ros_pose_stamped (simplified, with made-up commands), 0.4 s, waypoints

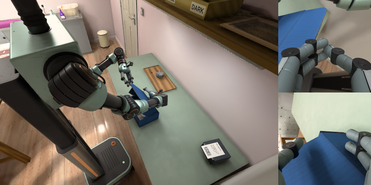R 535 30 115, 10 84 -53, 30 -53 -79, 70, tips 0 -44 146, 12 43 146, -12 43 146. L 371 25 312, -22 -84 -49, -83 -11 55, 0, tips 0 7 145, 12 -2 146, -12 0 145. Base. Camera 76 -565 925, 37 58 -73, 83 -55 -2
right_pose: {position: {x: 0.5347, y: 0.0304, z: 0.1148}, orientation: {x: -0.868, y: -0.109, z: -0.116, w: 0.470}}
right_gripper: {position: 0.0699}
right_thumb: {thumb_x: 0.0000, thumb_y: -0.0442, thumb_z: 0.1456}
right_index: {index_x: 0.0115, index_y: 0.0428, index_z: 0.1463}
right_middle: {middle_x: -0.0115, middle_y: 0.0427, middle_z: 0.1464}
left_pose: {position: {x: 0.3708, y: 0.0251, z: 0.3115}, orientation: {x: 0.728, y: -0.463, z: 0.157, w: 0.480}}
left_gripper: {position: 0.0000}
left_thumb: {thumb_x: 0.0000, thumb_y: 0.0066, thumb_z: 0.1445}
left_index: {index_x: 0.0115, index_y: -0.0024, index_z: 0.1457}
left_middle: {middle_x: -0.0115, middle_y: -0.0005, middle_z: 0.1453}
base: {forward: 0.0000, left: 0.0000, turn_left: 0.000}

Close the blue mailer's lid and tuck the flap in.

right_pose: {position: {x: 0.5316, y: 0.0301, z: 0.1139}, orientation: {x: -0.863, y: -0.140, z: -0.134, w: 0.467}}
right_thumb: {thumb_x: 0.0000, thumb_y: -0.0446, thumb_z: 0.1457}
right_index: {index_x: 0.0115, index_y: 0.0430, index_z: 0.1462}
right_middle: {middle_x: -0.0115, middle_y: 0.0430, middle_z: 0.1464}
left_pose: {position: {x: 0.3249, y: 0.0294, z: 0.2597}, orientation: {x: 0.584, y: -0.641, z: 0.322, w: 0.380}}
left_thumb: {thumb_x: 0.0000, thumb_y: 0.0059, thumb_z: 0.1438}
left_index: {index_x: 0.0115, index_y: -0.0017, index_z: 0.1454}
left_middle: {middle_x: -0.0115, middle_y: -0.0018, middle_z: 0.1456}
base: {forward: 0.0001, left: 0.0000, turn_left: 0.000}
